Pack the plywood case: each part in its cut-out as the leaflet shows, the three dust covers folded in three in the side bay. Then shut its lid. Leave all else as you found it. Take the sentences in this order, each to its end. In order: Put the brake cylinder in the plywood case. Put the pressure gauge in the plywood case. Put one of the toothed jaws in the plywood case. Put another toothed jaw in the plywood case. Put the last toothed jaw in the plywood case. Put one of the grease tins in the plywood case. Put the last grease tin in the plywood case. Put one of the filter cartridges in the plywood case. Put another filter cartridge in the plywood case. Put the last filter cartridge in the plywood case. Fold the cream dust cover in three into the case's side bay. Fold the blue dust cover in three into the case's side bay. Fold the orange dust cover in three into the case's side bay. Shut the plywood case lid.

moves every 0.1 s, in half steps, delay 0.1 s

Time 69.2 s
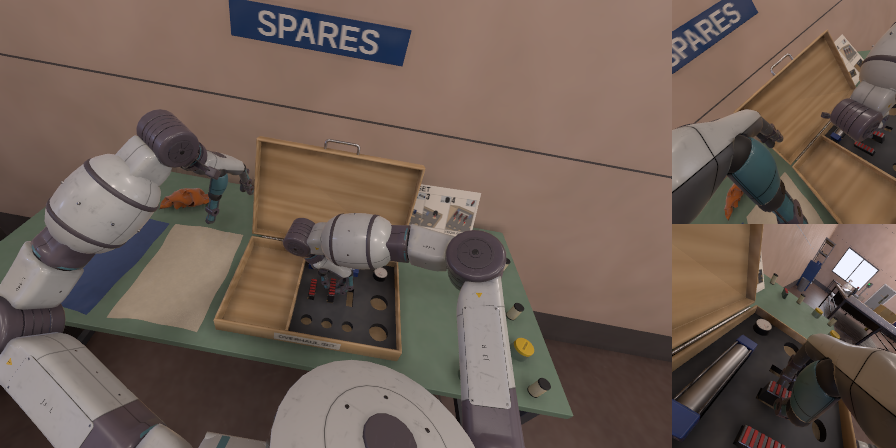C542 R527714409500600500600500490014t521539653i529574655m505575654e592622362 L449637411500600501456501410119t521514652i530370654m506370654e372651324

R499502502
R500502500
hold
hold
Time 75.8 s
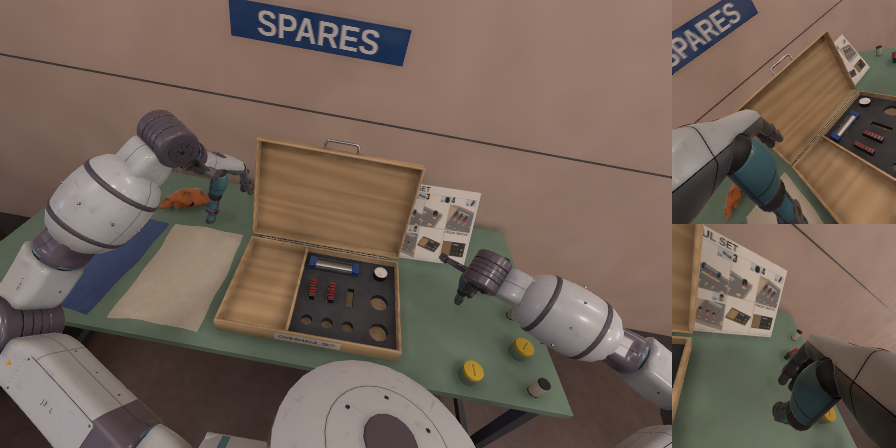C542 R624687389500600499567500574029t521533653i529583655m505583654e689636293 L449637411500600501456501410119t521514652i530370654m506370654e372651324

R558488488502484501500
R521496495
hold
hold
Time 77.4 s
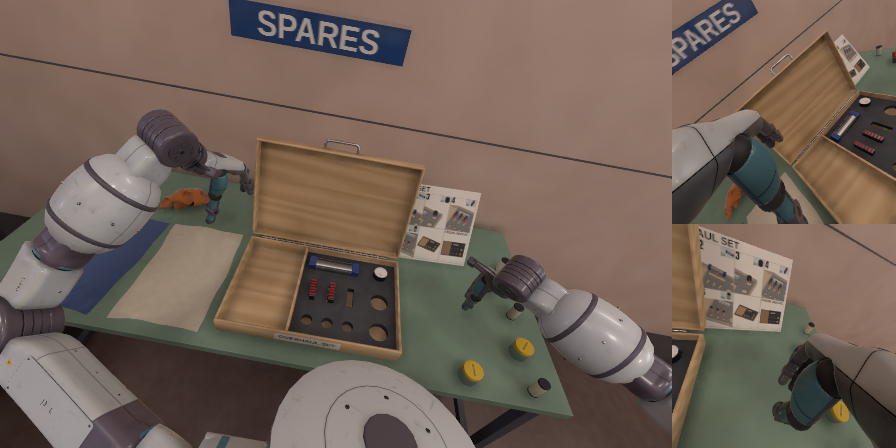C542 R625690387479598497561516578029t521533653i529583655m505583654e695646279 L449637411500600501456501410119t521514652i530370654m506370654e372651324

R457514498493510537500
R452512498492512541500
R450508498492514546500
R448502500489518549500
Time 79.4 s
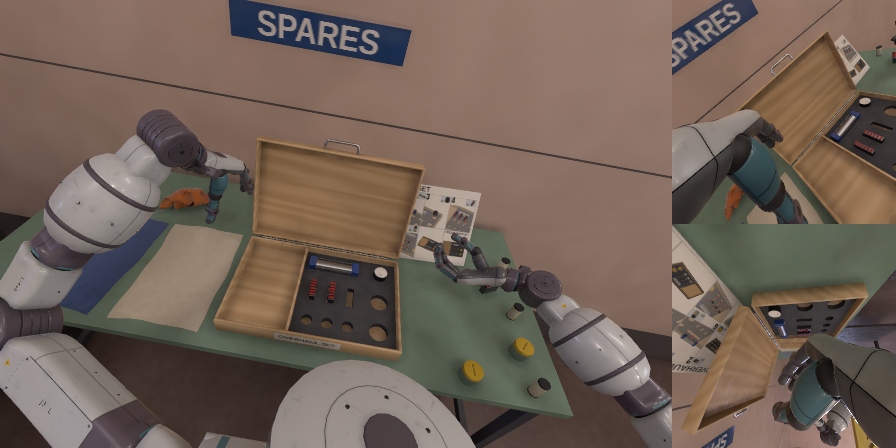C542 R607658414443460571434574488029t521533653i529583655m505583654e697665272 L449637411500600501456501410119t521514652i530370654m506370654e372650323

R601496558452540576500
R603506555453540575500
R601510551457540573500
R593516545462540566500
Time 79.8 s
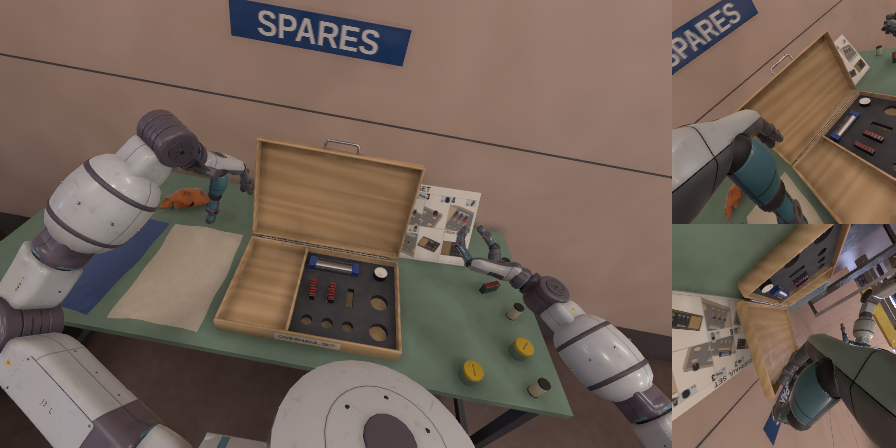C542 R630658427488471595403524495029t521533653i529583655m505583654e698668270 L449637411500600501456501410119t521514652i530370654m506370654e372651323

R581520541463540557500
R560522536467540545500
R538520530469538532500
R521522522469534522500e496498522
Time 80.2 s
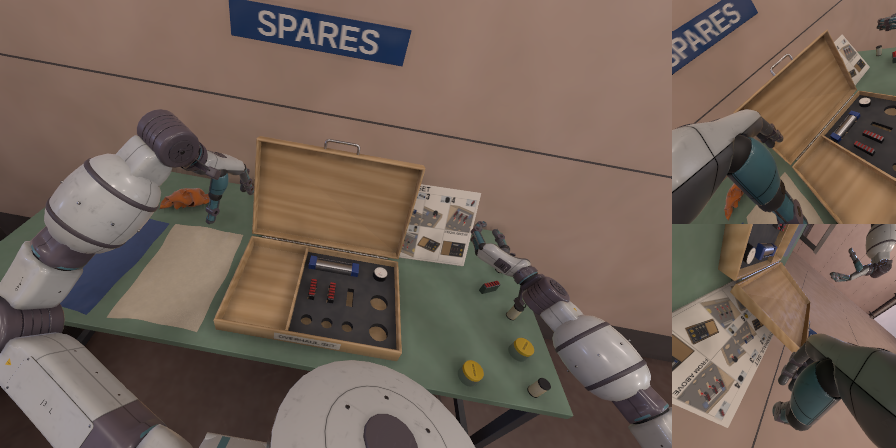C542 R648664437525501597404487525029t521533653i529583655m505583654e697669271 L449637411500600501456501410119t521514652i530370654m506370654e372651324

R512522514469528515500e495502524
R508532503466524513500e495498524
R512530497463524513500e497496518
R517534490461524516500
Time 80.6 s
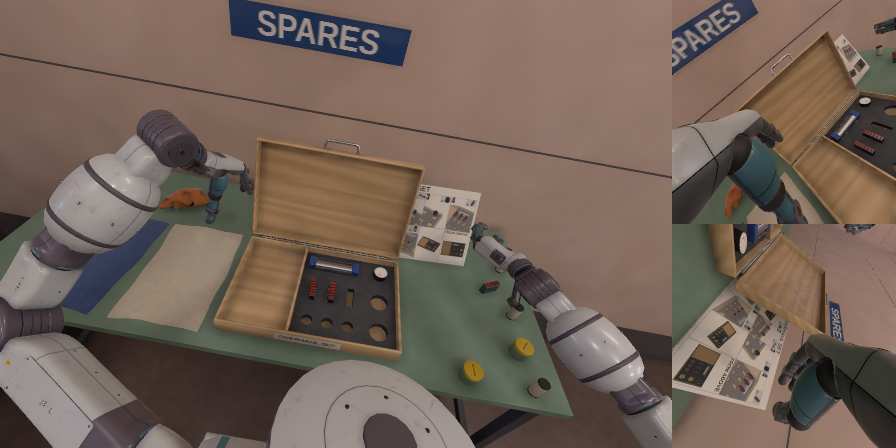C542 R651670438540523589411486544029t521533653i529583655m505583654e697669274 L449637411500600501456501410119t521514652i530370654m506370654e372650323

R526534484460524521500
R534532477461524526500
R538532471459524532500
R540530465460526535500e499498504
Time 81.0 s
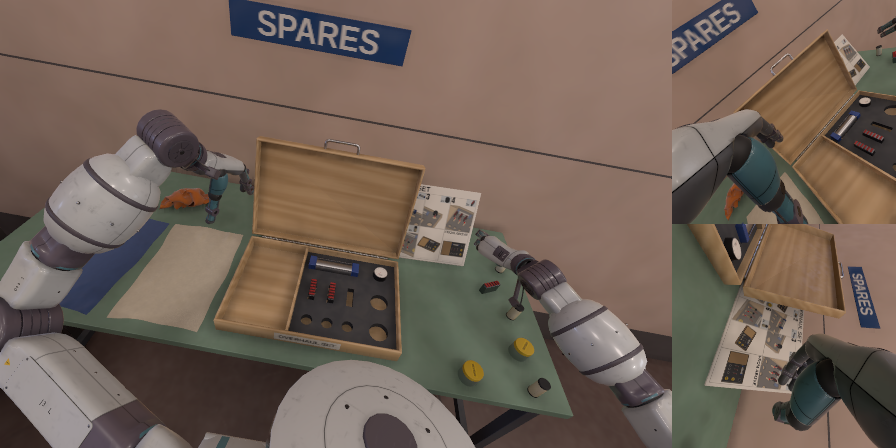C542 R657679433547553570422487562029t521533653i529583655m505583654e696667277 L449637411500600501456501410119t521514652i530370654m506370654e372650323

R541526460462526539500e500502500
R536522457464526540500e500502500
R533516457464526540500
R527510455467524538500
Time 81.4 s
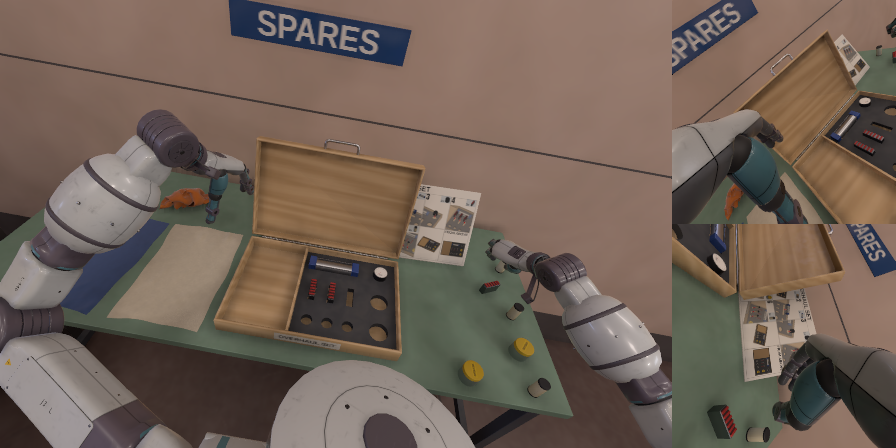C542 R666686422537584540442488580029t521533653i529583655m505583654e696667277 L449637411500600501456501410119t521514652i530370654m506370654e372651324

R523504458471524536500e501502496
R518502458473522535500e501502496
R514502461473518530500e500500500
R512496467478514526500e500502500
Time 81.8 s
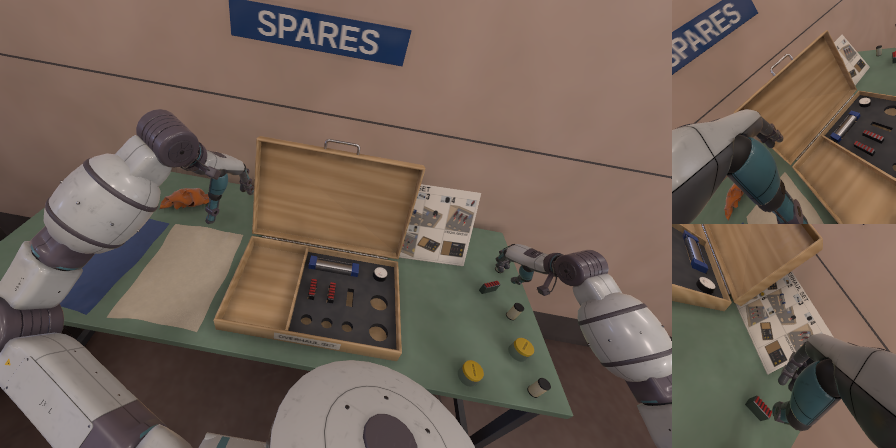C542 R669687413520596519456491589029t521533653i529583655m505583654e697667276 L449637411500600501456501410119t521514652i530370654m506370654e372650323

R507494470481512523500
R507496473483510520500
R504494478485508517500
R503494482489506512500
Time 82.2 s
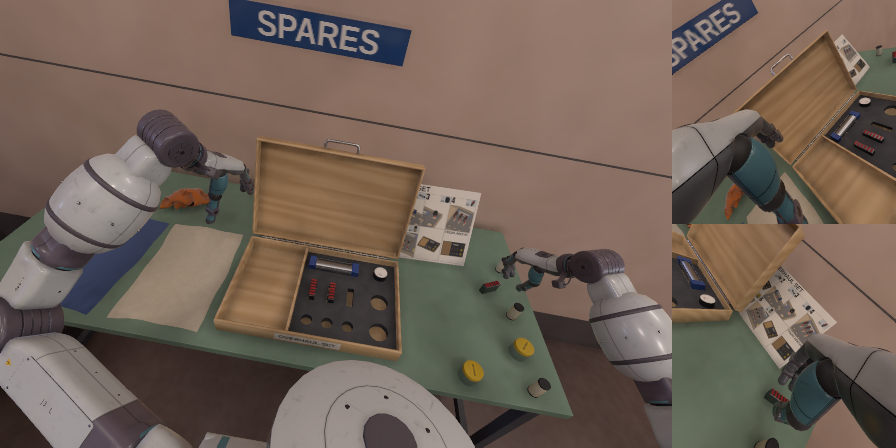C542 R670686406504600504465498594029t521533653i529583655m505583654e697667275 L449637411500600501456501410119t521514652i530370654m506370654e372651323

R501496488491504509500
R500498493
R500498497498502503500
hold
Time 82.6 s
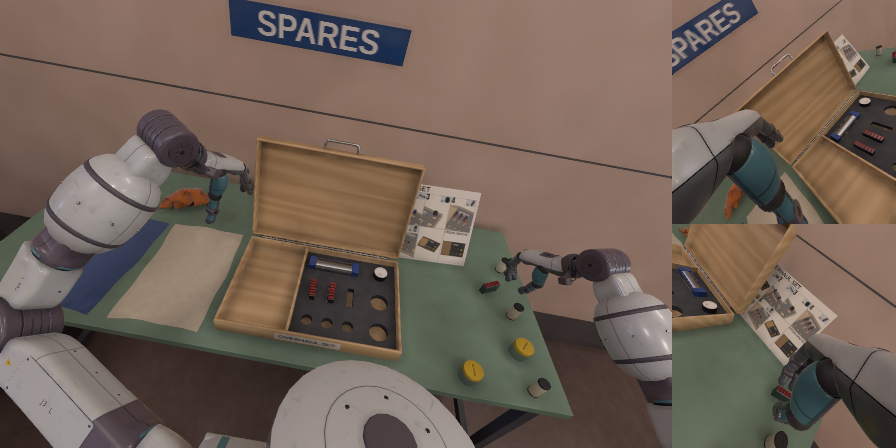C542 R670685404500600500467500594029t521533653i529583655m505583654e697667275 L449637411500600501456501410119t521514652i530370654m506370654e372651323

R500500500500500500500
hold
R500502500t500499500i500501500m500501500
R505516516t500496500i500504500m500505500
R512536541t500495500i500505500
R517552559
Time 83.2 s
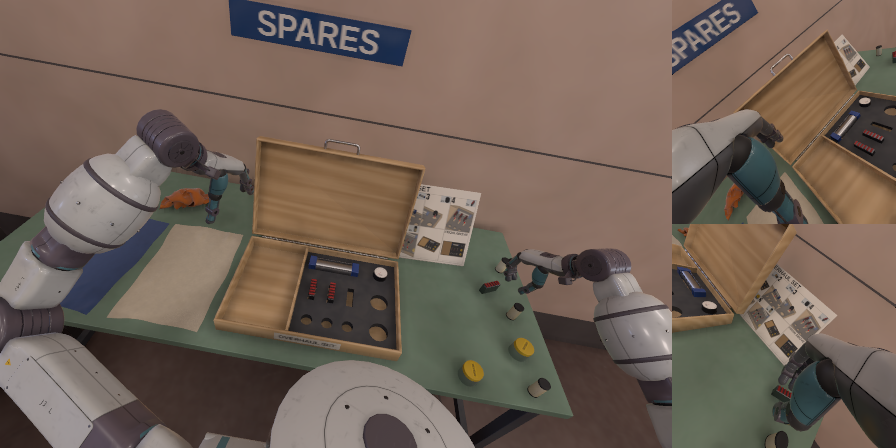C542 R670686405500600500467500594031t521532653i529584655m505584654e697667275 L449637411500600501456501410119t521514652i530370654m506370654e372651324

R516556563
R517554562
R515552561
R515552561
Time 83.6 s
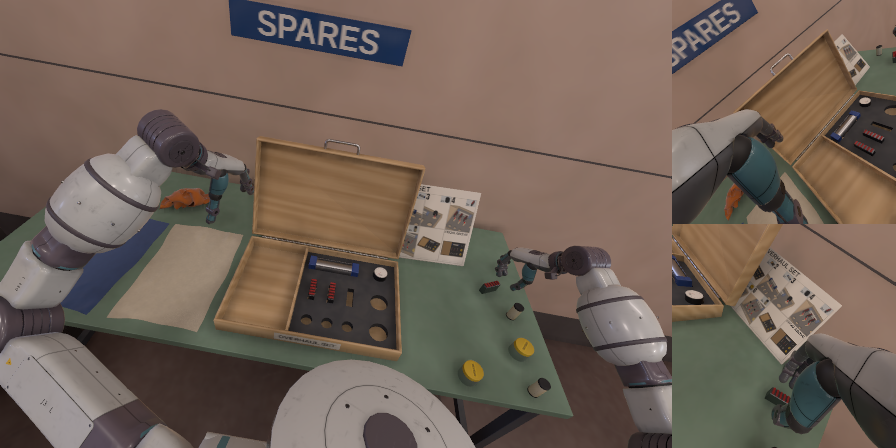C542 R673697417499600499467500594038t521528653i529588655m505588654e694672286 L449637411500600501456501410119t521514652i530370654m506370654e372651324

R515554561
R513552551
R507548535
R504532518
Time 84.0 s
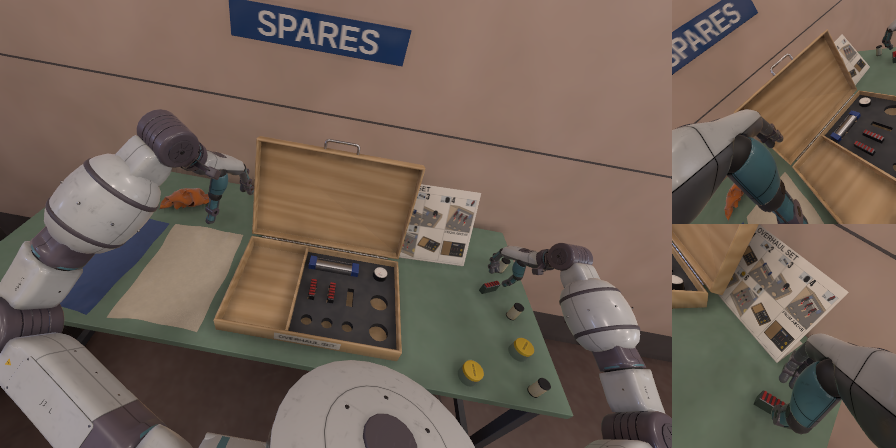C542 R676710430499600499467501594039t521528653i529588655m505588654e689678297 L449637411500600501456501410119t521514652i530370654m506370654e372651324

R501514506
hold
R498500499501500498500
R500500500
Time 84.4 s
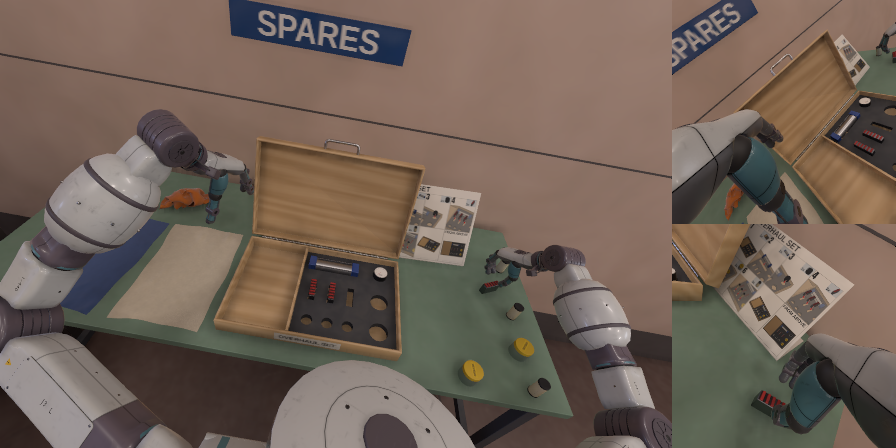C542 R677713432500600500467500594039t521528653i529588655m505588654e688679298 L449637411500600501456501410119t521514652i530370654m506370654e372651324

R502514501
R504534501
R503542500
R503534500
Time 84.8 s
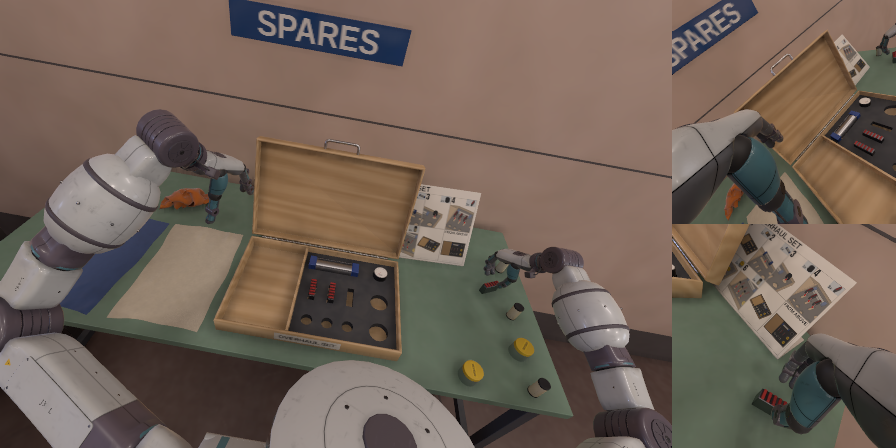C542 R677717432500600500467500594039t521528653i529588655m505588654e688680297 L449637411500600501456501410119t521514652i530370654m506370654e372651323

R500526500e501502491
R500524500
R500516500
hold
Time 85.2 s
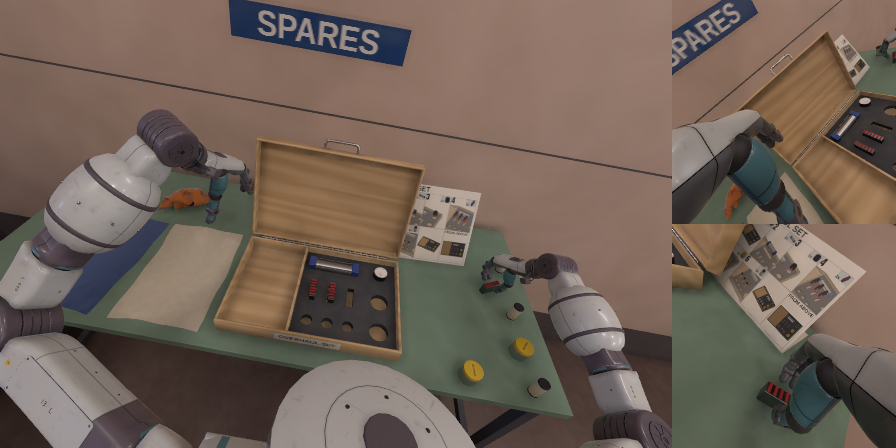C542 R677723432500600500467500594039t521528653i529588655m505588654e688681297 L449637411500600501456501410119t521514652i530370654m506370654e372650323

hold
hold
Rt501501500i500498500m500499500
Rt501505500i500495500m500496500
Ri500494500m500495500
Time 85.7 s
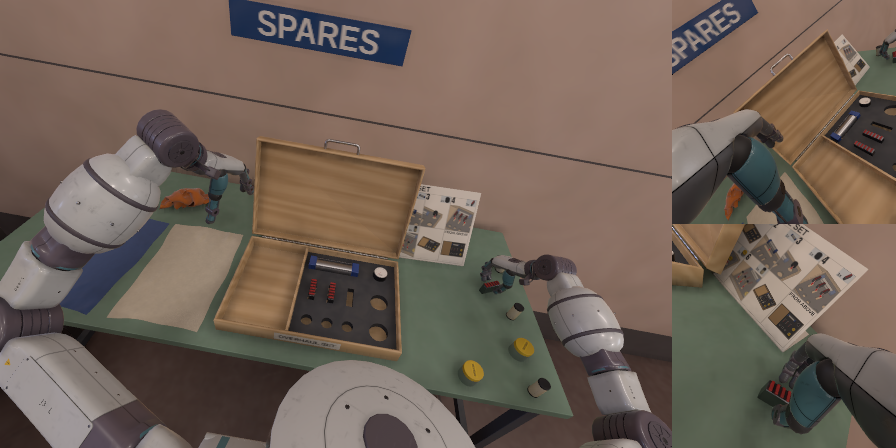C542 R677723432500600500467500594036t521530653i529586655m505586654e688681296 L449637411500600501456501410119t521514652i530370654m506370654e372650323

Rt500504500i500494500m500495500
Rt500503500i500494500m500495500
Rt500503500i500494500m500495500
Rt500503500i500494500m500495500
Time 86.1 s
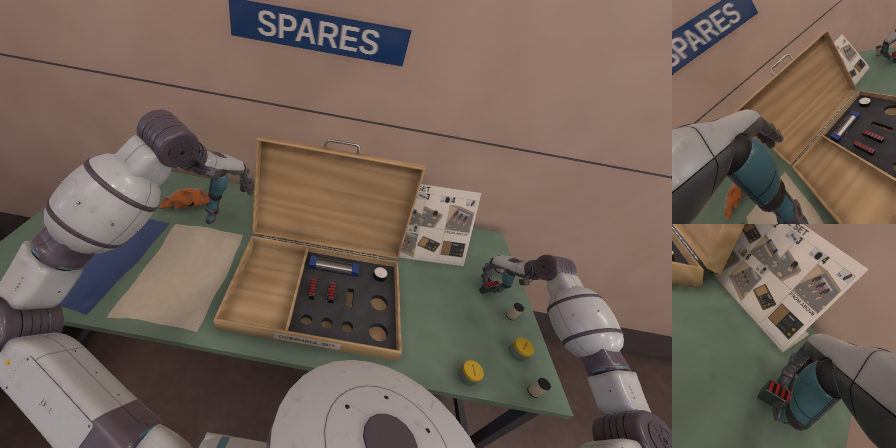C542 R677723432500600500467500594025t522534653i529579655m505581654e688681296 L449637411500600501456501410119t521514652i530370654m506370654e372650323

Rt500503500i500494500m500495500
Rt499504500i500494500m500495500
Rt499499500i500498500m500495500
Rm500495500
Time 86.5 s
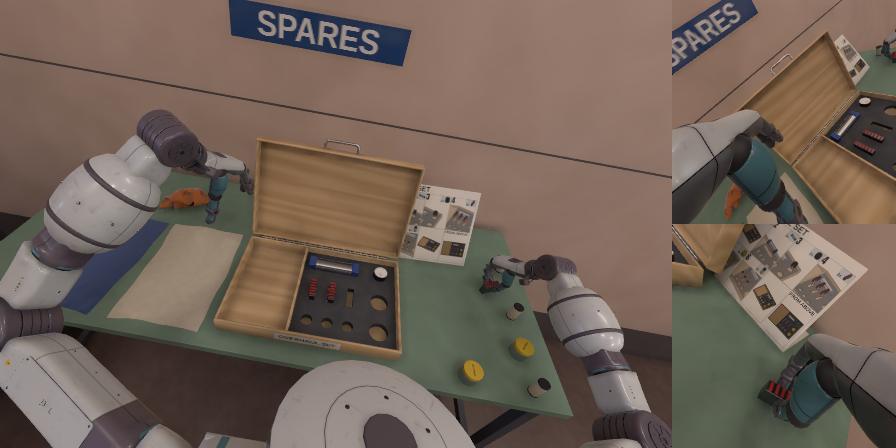C542 R677723432500600500467500594017t521536653i529574656m505574655e688681296 L449637411500600501456501410119t521514652i530370654m506370654e372650323

R500502500t500506499i500494498m501499499
Rt501515496i500489496m501497498
Rt502523494i500485495m501495497
Rt502522493i500485494
hold
Rm500494497
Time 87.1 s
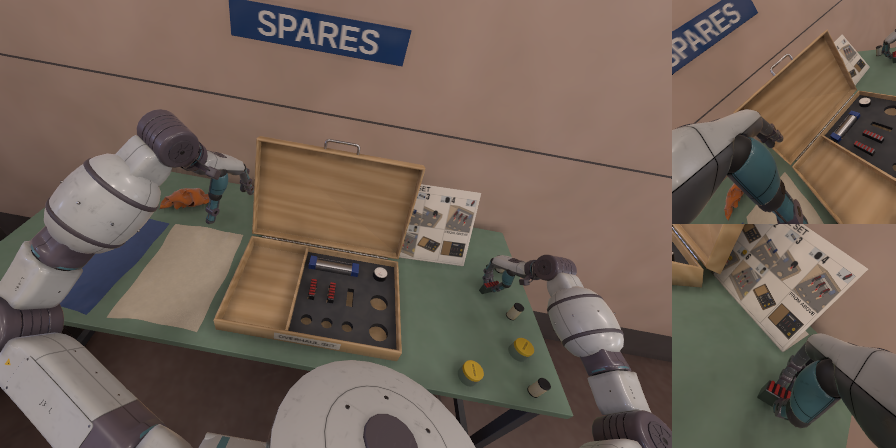C542 R677723432500600500467500594014t522538653i530572655m506573654e688681296 L449637411500600501456501410119t521514652i530370654m506370654e372650323

Ri499485495
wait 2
R498482499
R497466500
R497452500
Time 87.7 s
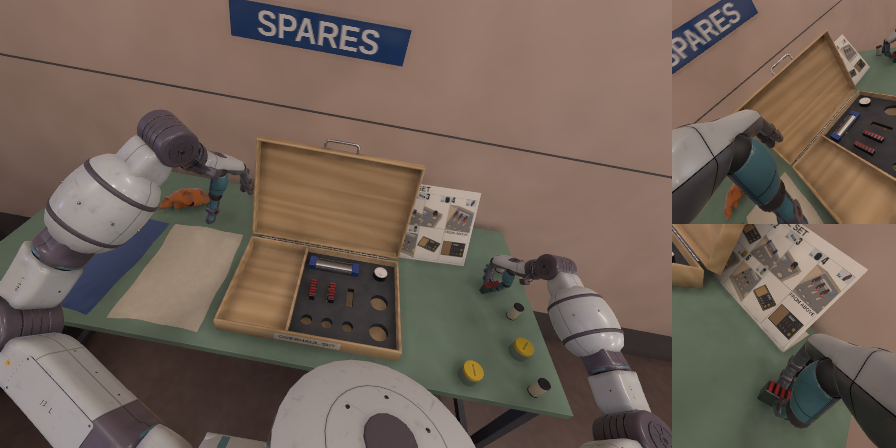C542 R677721432500600500467500594014t521538653i530572655m506573654e688681297 L449637411500600501456501410119t521514652i530370654m506370654e372650323

R493448500
R473448493501492498500
R451448486500482500500
R438448483500476500500
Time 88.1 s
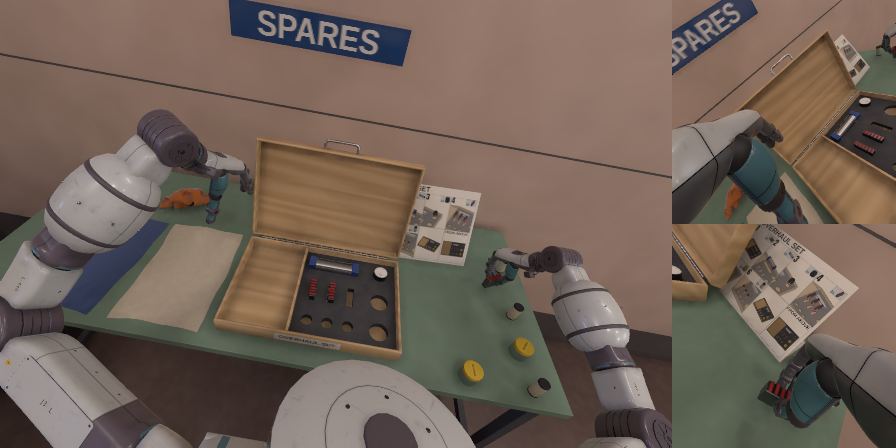C542 R673712431501600501463500593014t521538653i530572655m506573654e688679297 L449637411500600501456501410119t521514652i530370654m506370654e372650323

R433452484500476500500e499486509
R421470483500476500500e499490509
R407486482499474502500t503521494e496500509
R400498482499474502500e493506513
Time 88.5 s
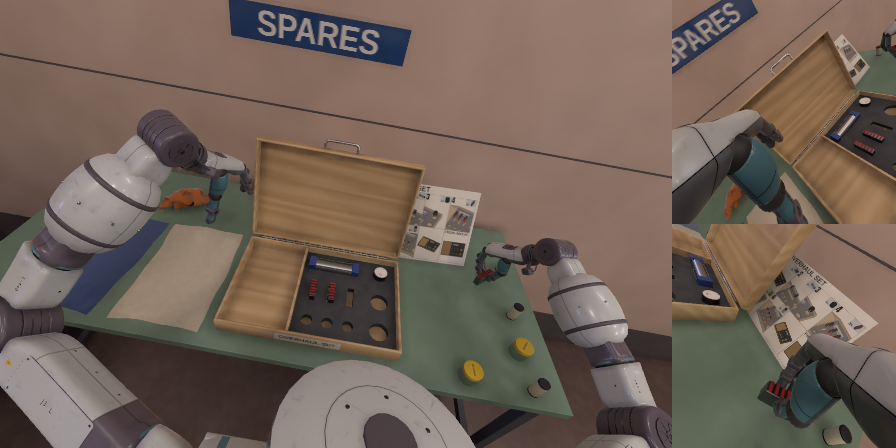C542 R658705427501600501448500585014t521538653i530572655m506573654e688677298 L449637411500600501456501410119t521514652i530370654m506370654e372650323

R400498482499474502500e491508516
R401498480497474500500e490508517
R401498480499474502500e488508523
R398498481500474500500e486510527
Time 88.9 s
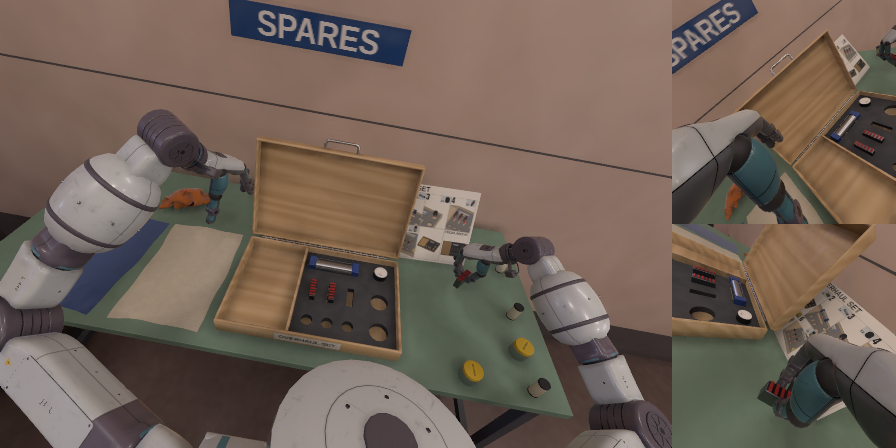C542 R637705423501600500432500574014t522538653i530572655m506573654e687678301 L449637411500600501456501410119t521514652i530370654m506370654e372650323

R400498482500474500500e483510530
R400498482499472502500e481508533
R401498480499474502500e480508535
R401496480499474502500e477510538
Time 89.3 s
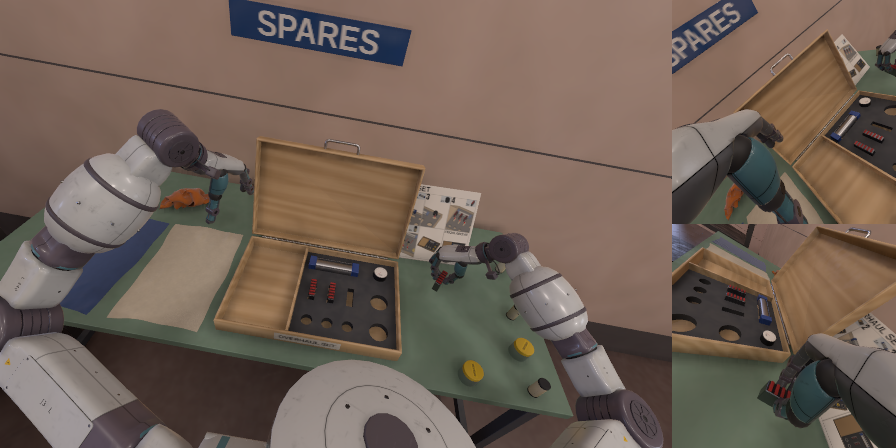C542 R616705419500600501419500559014t522538653i530572655m506573654e683680307 L449637411500600501456501410119t521514652i530370654m506370654e372650323

R400496482500474500500e474508543
R400498482500474500500e471510543
R400498482499474502500e467510545
R401500480499474502500e466508547
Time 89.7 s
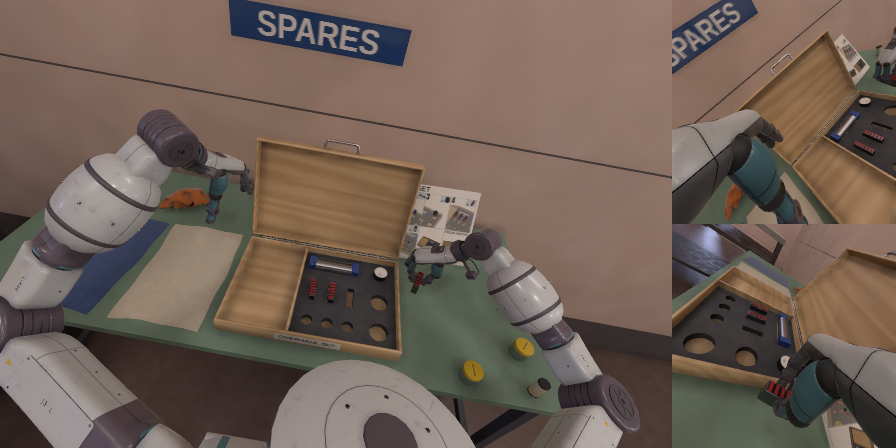C542 R595705415500600501410500543014t522538653i530572655m506573654e678682315 L449637411500600501456501410119t521514652i530370654m506370654e372650324

R401498480500474500500
R401498480500474500500t504521493i499484494m500494498
R400496482500474500500
R400498482500474500500e451506554
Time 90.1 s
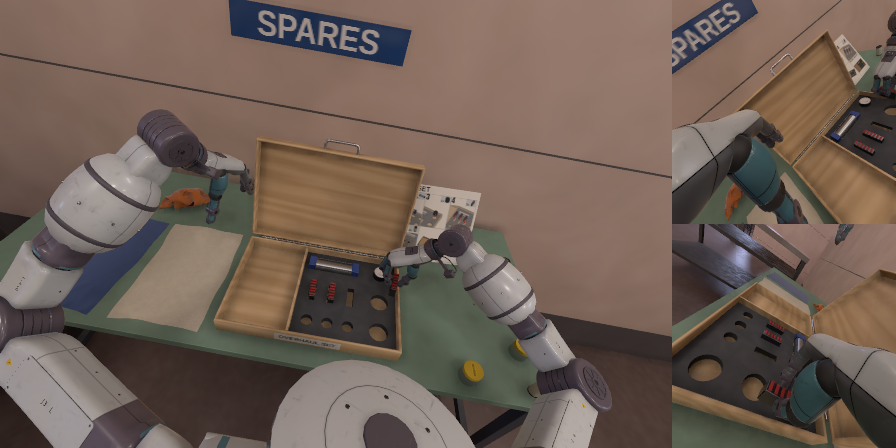C542 R574705411500600501403500525014t522538653i530572655m506573654e670684325 L449637411500600501456501410119t521514652i530370654m506370654e372651324

R402498481499476502500e451504551
R411504483499484502500e455506542
R421512487e461510534
R427518489500500500500e467510528
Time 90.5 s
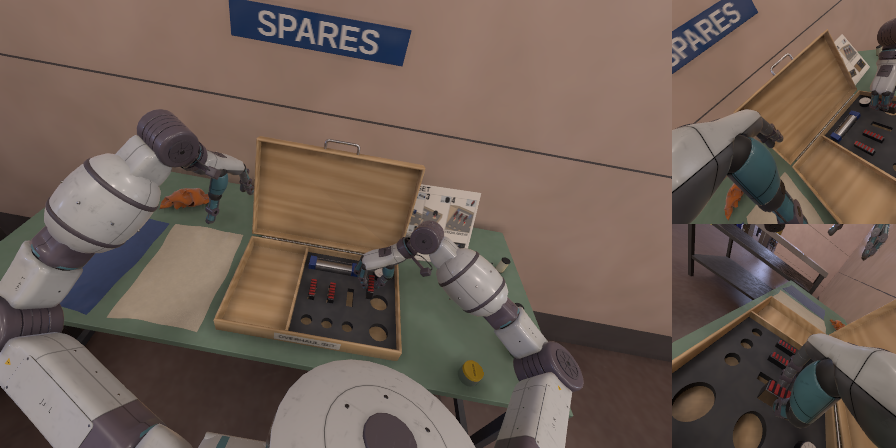C542 R552707407500600500401500511014t522538653i529572655m506573654e658686337 L449637411500600501456501410119t521514652i530370654m506370654e372650323

R432518488e470510525
R453516493
R480518498
R493522500
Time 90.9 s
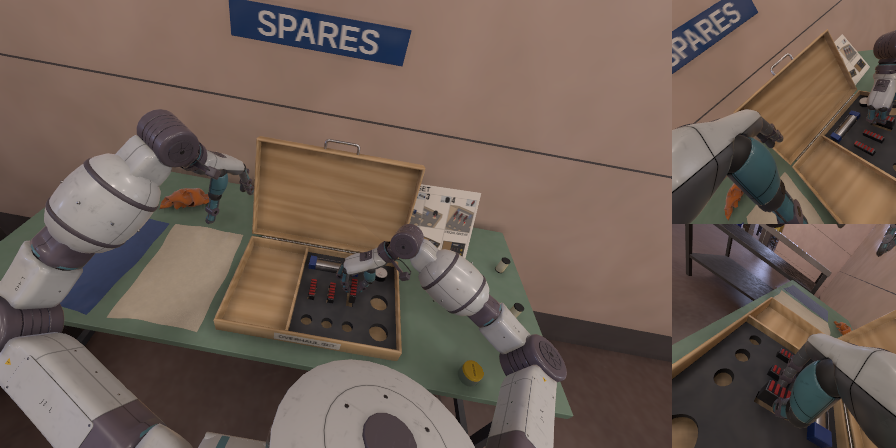C542 R542711405500600500401500511014t522538653i529572655m506573654e653689341 L448637411500600501456501410119t521514652i530370654m506370654e372650323

R496520499
R496512499
hold
hold
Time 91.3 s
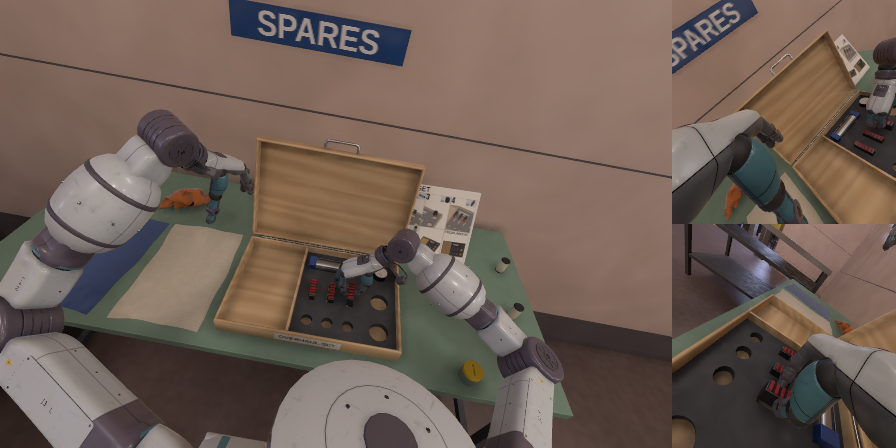C542 R541715405500600500401500511014t522538653i529572655m506573654e653690341 L449637411500600501456501410119t521514652i530370654m506370654e372650323

hold
R505498504502498504500
R505500506503496507500
R505502504
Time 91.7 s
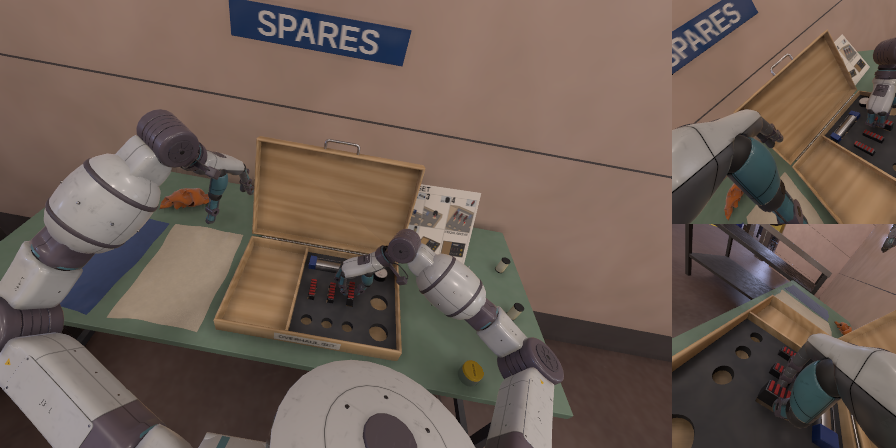C542 R541715406497600501401497510014t522538653i529572655m506573654e653692340 L449637411500600501456501410119t521514652i530370654m506370654e372650323

R502500501
hold
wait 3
R500498497
R500500497500498500500
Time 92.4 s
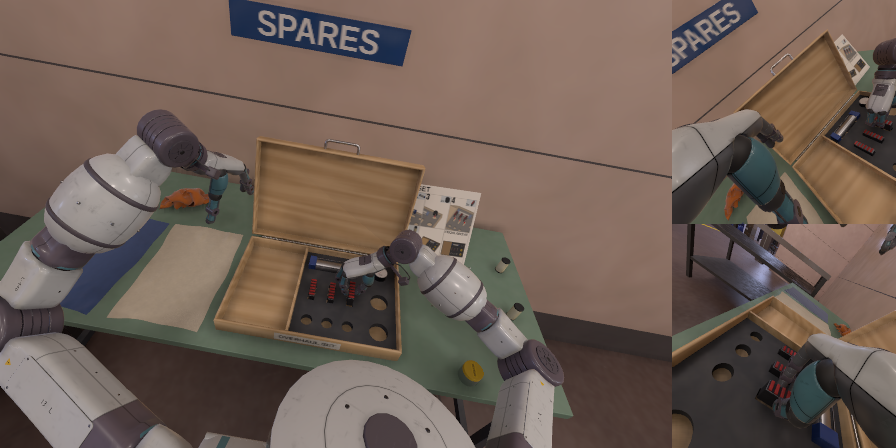C542 R542715406497600501400497509014t522538653i529572655m506573654e653692339 L449637411500600501456501410119t521514652i530370654m506370654e372650323

R500502497
R500504500
R500504500
R500504500
